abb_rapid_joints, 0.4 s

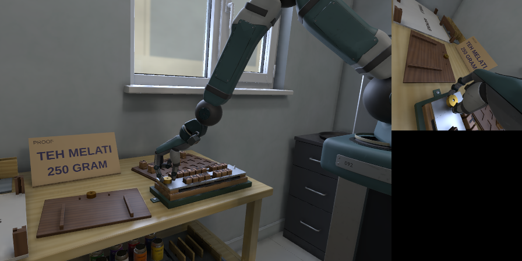R joints 56 39 118 -14 0, 369 -430 68, 0 0 -100, 56 -83 0, 2, tips 1 34 124, 28 58 125, 6 45 70. Torso joints 626. Base. Camera 724 212 365, -56 -80 -20, -82 56 5
MoveAbsJ [56.0,39.3,117.9,-14.3,0.0], vmax, fine, tool0;
g_MoveTo 2.0;
Set_thumb [0.7,34.2,124.4];
Set_index [27.9,57.9,124.9];
Set_middle [6.5,44.5,69.8];
Set_torso [626.4];
Set_base [0.0,0.0,0.0];

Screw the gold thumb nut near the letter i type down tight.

MoveAbsJ [56.0,39.4,117.9,-14.3,-0.1], vmax, fine, tool0;
g_MoveTo 0.0;
Set_thumb [14.1,40.2,122.6];
Set_index [20.8,51.8,121.6];
Set_middle [6.5,44.5,69.0];
Set_base [0.1,0.0,0.0];
